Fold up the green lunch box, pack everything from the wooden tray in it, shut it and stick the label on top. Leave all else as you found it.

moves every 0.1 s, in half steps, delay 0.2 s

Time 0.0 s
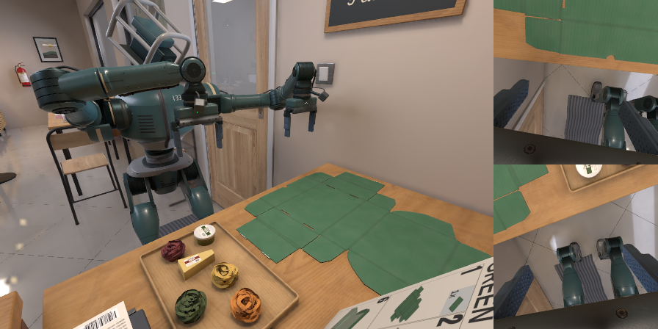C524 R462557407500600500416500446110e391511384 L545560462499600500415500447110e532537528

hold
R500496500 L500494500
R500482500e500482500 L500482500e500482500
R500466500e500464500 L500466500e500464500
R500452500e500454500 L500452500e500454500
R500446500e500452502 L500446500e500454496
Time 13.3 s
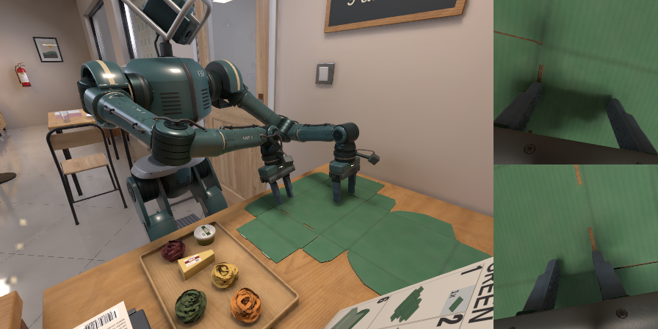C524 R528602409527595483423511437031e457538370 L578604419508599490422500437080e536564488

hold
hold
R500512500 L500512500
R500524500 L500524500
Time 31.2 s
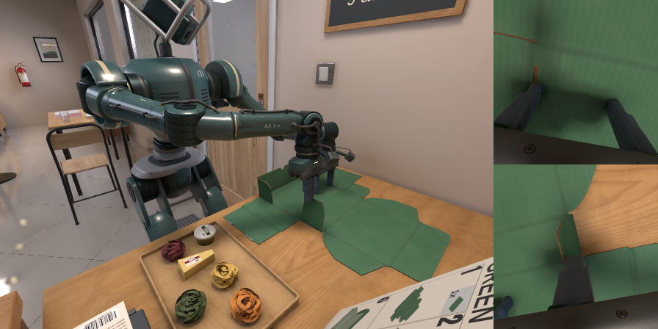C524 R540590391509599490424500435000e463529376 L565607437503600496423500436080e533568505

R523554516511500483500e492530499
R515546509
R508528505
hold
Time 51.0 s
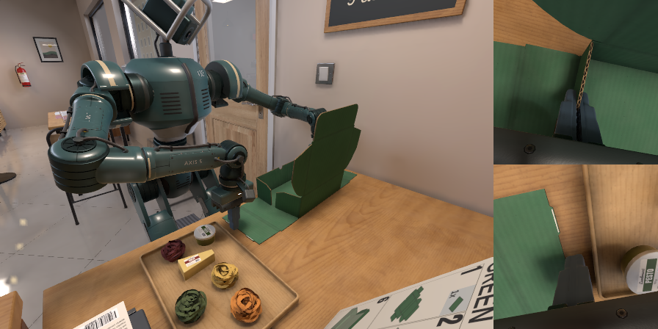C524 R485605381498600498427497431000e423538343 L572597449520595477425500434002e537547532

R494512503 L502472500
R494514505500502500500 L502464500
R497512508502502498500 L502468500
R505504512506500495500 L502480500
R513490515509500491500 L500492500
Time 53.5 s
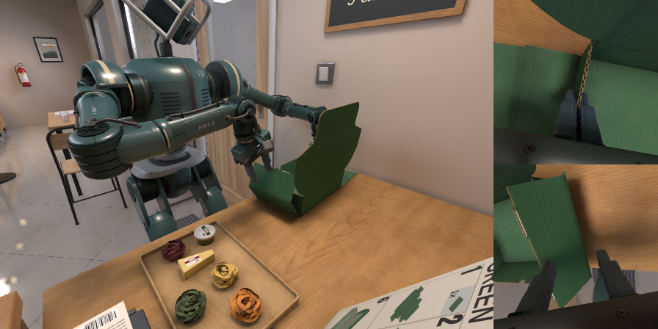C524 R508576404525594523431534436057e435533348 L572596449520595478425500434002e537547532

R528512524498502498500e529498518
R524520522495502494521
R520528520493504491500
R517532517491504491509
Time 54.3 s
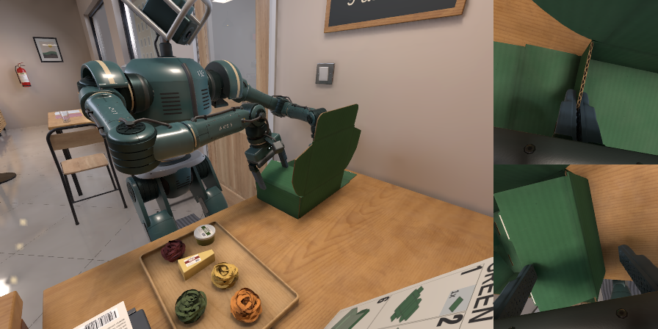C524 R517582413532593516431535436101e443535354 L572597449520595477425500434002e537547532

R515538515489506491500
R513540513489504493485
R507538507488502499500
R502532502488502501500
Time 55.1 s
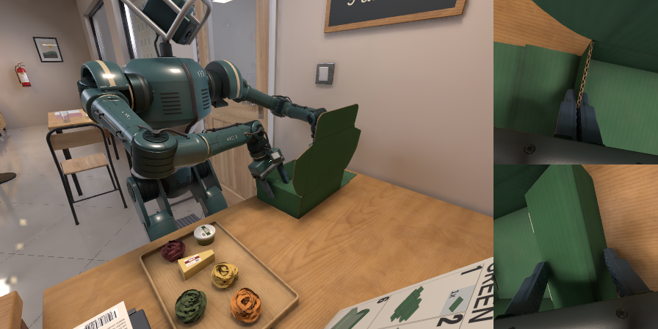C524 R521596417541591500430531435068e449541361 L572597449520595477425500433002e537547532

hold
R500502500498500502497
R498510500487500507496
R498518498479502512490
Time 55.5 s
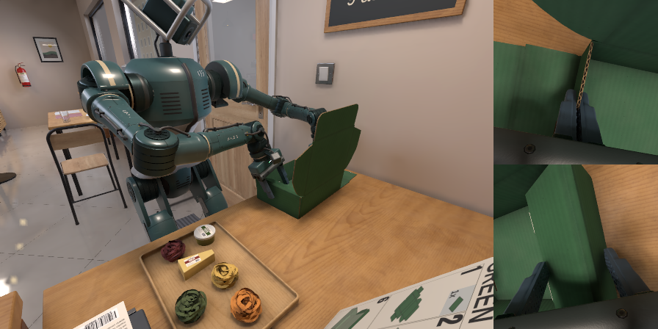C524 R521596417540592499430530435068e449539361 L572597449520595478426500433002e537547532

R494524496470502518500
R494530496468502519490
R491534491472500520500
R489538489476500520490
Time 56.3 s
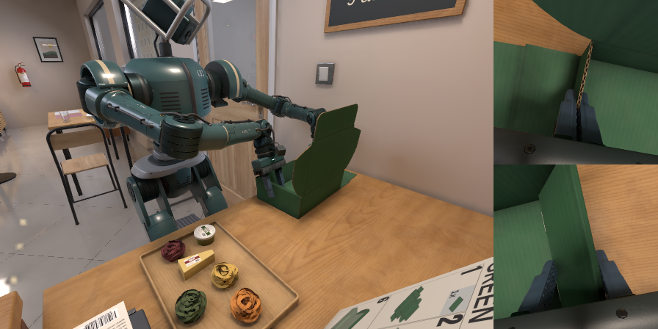C524 R520599415524592469427496431047e460536374 L572597449521595477426500433002e537547531

R474526478491502513490
R482524480493502511490
R485522485495502512490
R487522485493504511490
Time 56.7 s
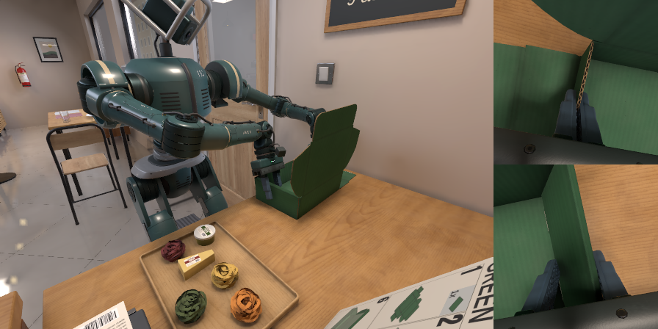C524 R517600414520592465428490431041e460536374 L571597448520595477424500435002e537547532

R489520487493502509490
R489518487493502509490
R491516489493502509490
R491516489495502510506
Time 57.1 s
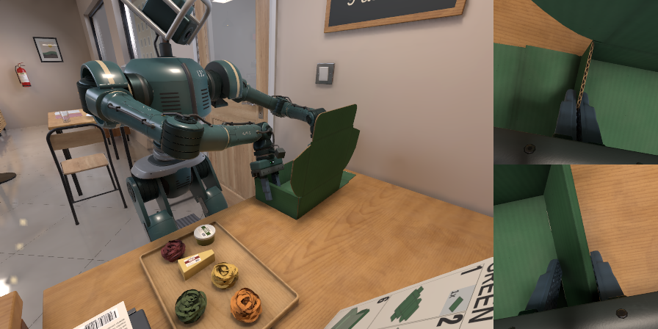C524 R517601413519592465428489432036e460536374 L571597448520595477424500435002e537547532

R495516494502502500500e497500494
R498518496509502491464
R497518494506502495500
R493514491498502506500
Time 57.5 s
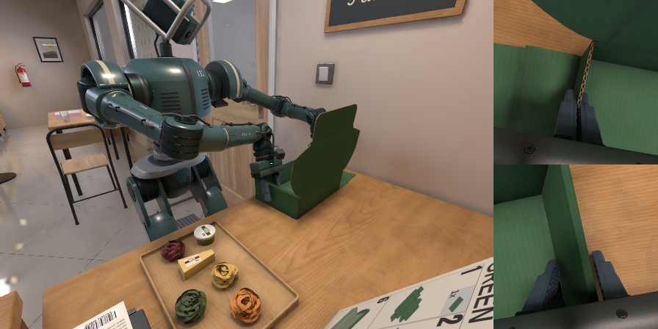C524 R517601413520592467428491432042e459536373 L571597448519595477424500435002e537547531

R491512489491502513500
R495510494489502515500
R495510494487502515500
R495510494487502517500
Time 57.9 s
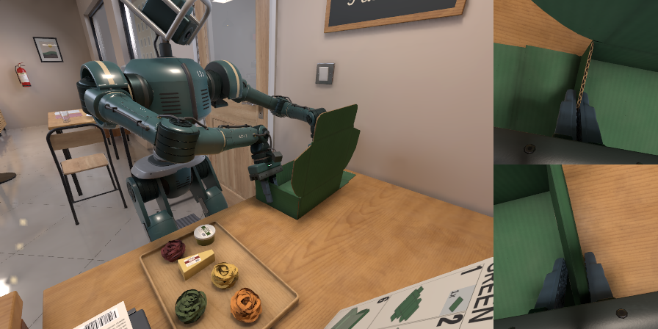C524 R516603412523592469427495432022e458537371 L571597448520595477425500434002e537547531

R495510494485502517500
R495510492484502519500 L500502500
R495510492
hold
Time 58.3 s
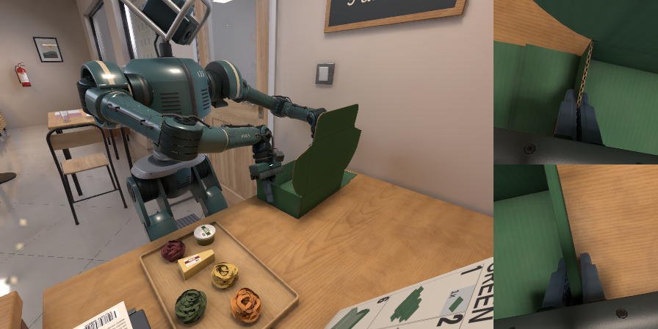C524 R516603412519592466428489432014e460536374 L572597449520595478426500433002e537547531

hold
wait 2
R497510494495504508500
R498510496502504500500
R500510498506502495500
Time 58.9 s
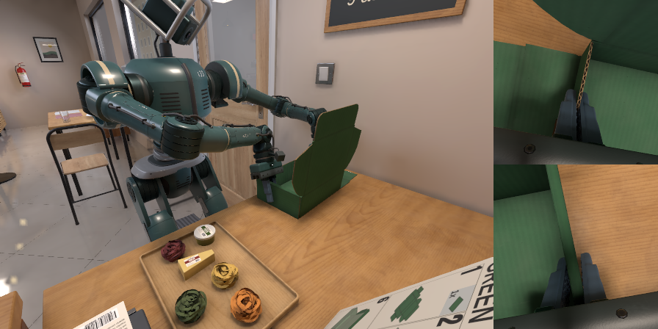C524 R516603412518592465428487432015e460537374 L572597449520595478426500433002e537547531

R502510498507502493496
R500514498502504498500
R500522496500502502500
R498528496
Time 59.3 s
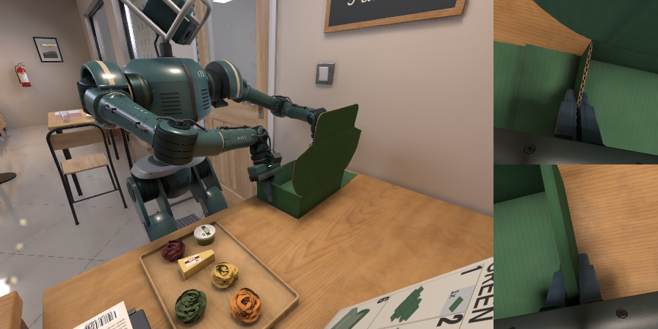C524 R516603413525593472428499431009e457538370 L572597449520595478426500433002e537547532

R498530498e501506506
hold
hold
R498522498
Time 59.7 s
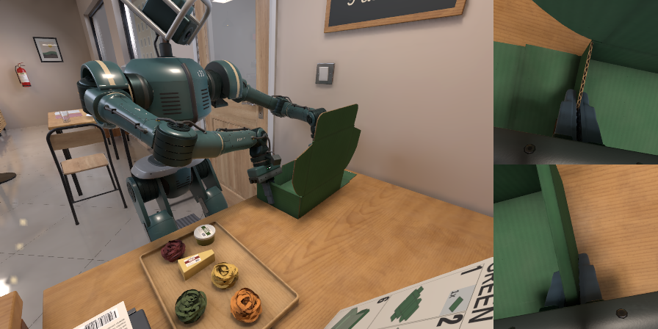C524 R516605413525592471427499431009e457538370 L572597449520595477426500433002e537547532

hold
hold
R500526498
R500530498
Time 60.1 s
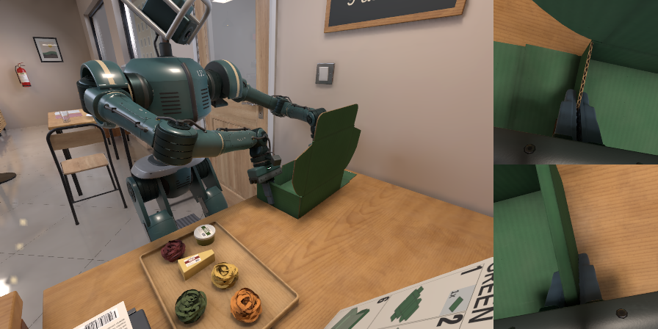C524 R516605413525593472427499431009e457538370 L572597449520595477426500433002e537547532

R500530498
hold
hold
R500534498
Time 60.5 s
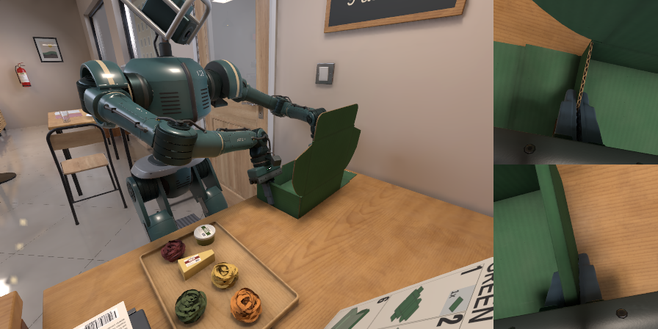C524 R516605413525593472427499431009e457538370 L572597449521595477426500433002e537547532

R500540498
hold
R500538496
hold
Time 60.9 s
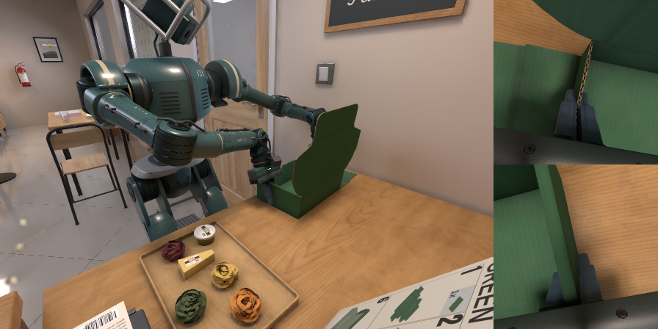C524 R516606413525593472427499432010e457539370 L572597449521595478426500433002e537547532

hold
R500542496
R500546496
hold
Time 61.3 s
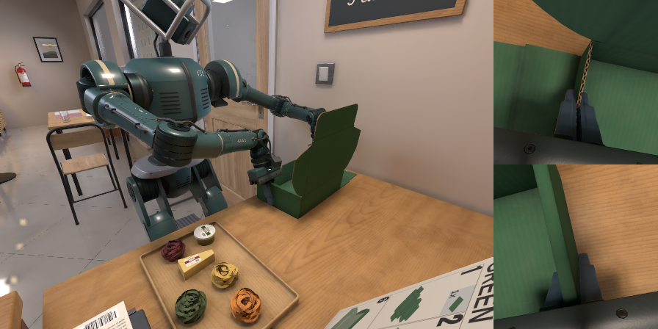C524 R516606413524593473427499432010e457539370 L572597449521595477426500433002e537547532

hold
R500538496
R500530496 L502502500500500500528
R500522498498500498500
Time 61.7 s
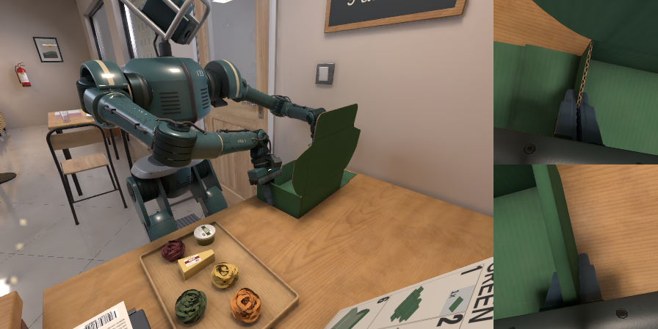C524 R516606413523593473427499432010e457539370 L572597449521595477426500433002e537547532

R500514498 L502498500
R500506498498500498500 L502482502
R500500500498500498497 L501462506500500500477
R500498500498500498500 L499436508502500502500
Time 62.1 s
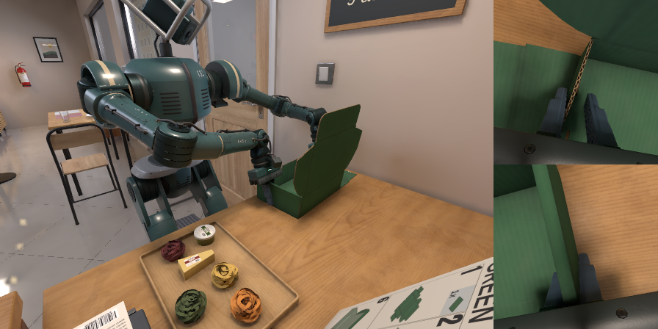C524 R516606413523594474427499432010e457539370 L572596449521595478426500433027e537547532

R502498500498500498497 L502426502508502505500
R502500498500500500497 L514456471519504514500
R500500496500500500497 L525500442532506523500
R494500481 L535542443534506523500
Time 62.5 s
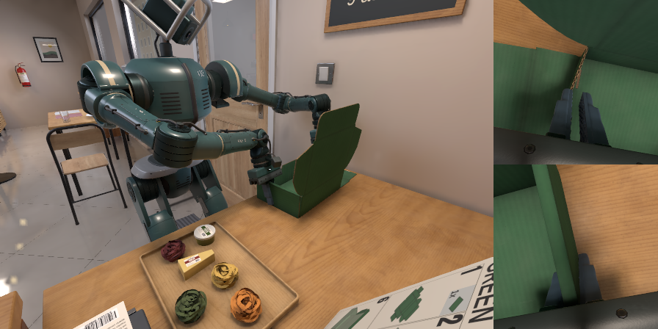C524 R516606413524593473427499432009e457539370 L572583450518596481425501434006e538543532

R483500464500502498500 L541564467529506516500
R478500452e473490462 L542576502
R476502448498504498500 L540592521508500503500
R471506439 L537610535508498503500
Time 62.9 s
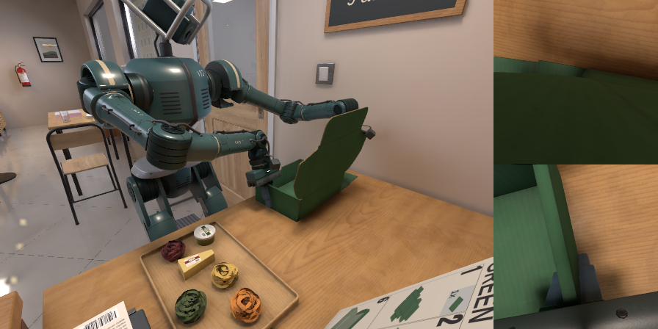C524 R514605407523594474427499432010e454538366 L581589440504600499422502438000e545549505

R506506501500500502500 L506508499500500502514
L502506502504498500505
hold
R498496498499502494496 L502510502
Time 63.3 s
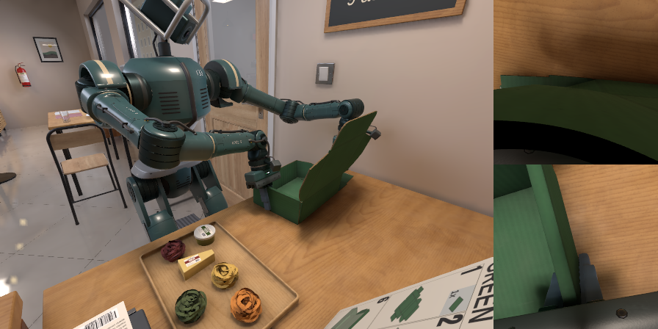C524 R514606406521595475428497431010e453538365 L584589439503600496421499439011e545549504

R500500498
R504500498498500496504
hold
R502500500
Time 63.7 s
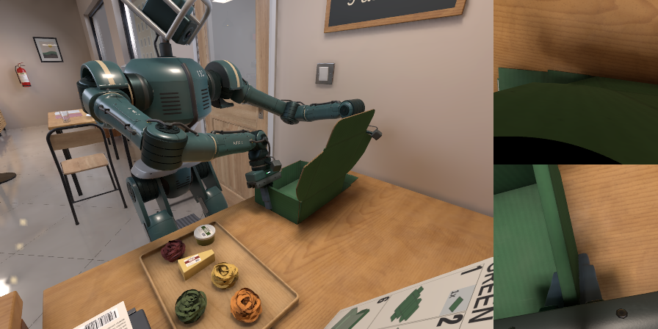C524 R514605406521594475428498431009e453538364 L584589438503600496421500439000e545549504

L497506508
L491494515
R500500498 L484484519
R495498492498500498500 L479476514498500498500
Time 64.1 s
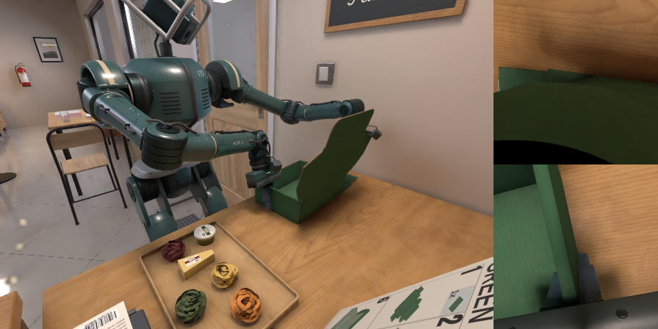C524 R514605406521594475428498431009e453538364 L583589439503600497421501439000e545549504

R488498479500502500500e487490483 L480478504496500496500
R481500464500504500500e476490472 L485488487494498496500
R476500456500504500500e469490465 L492498471492498495500
R472502453500504500500 L495504465491500493500
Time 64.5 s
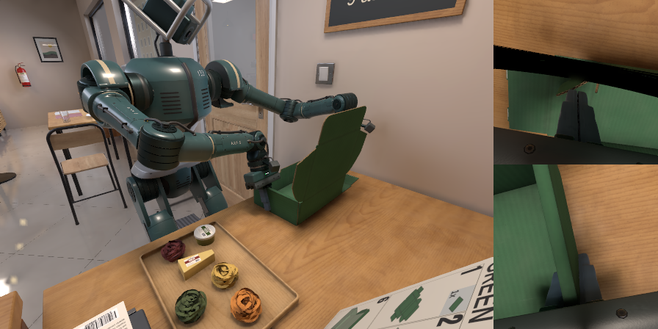C524 R512605402522594474427498432009e451537363 L580584441506600495421502438000e545548509

R472500453500504500500 L495504465491500493500
R474500454500504500500 L495504467491498493500
R474500454500504498500 L495502467491498493500
R474500454500504498500 L495502467493500493500
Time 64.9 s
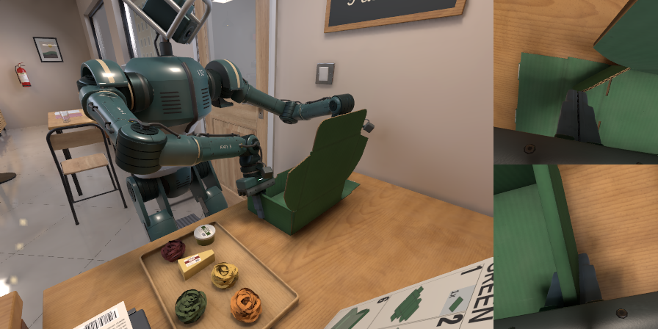C524 R506605393521594473425498434009e444536356 L579584434510599489422501438000e544549507

R474500454500504500500 L495502467493500493500
R474500454500506500500e466488475 L495502467491500493500
R477500460 L494502471491500493500
R484502475 L498502482
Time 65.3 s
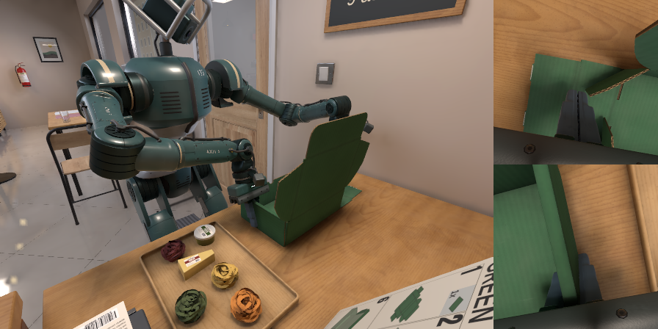C524 R501605383520594473423498436009e436535349 L578585427515597483422501437000e544551504

R493504487 L499502490
R498504496
hold
hold
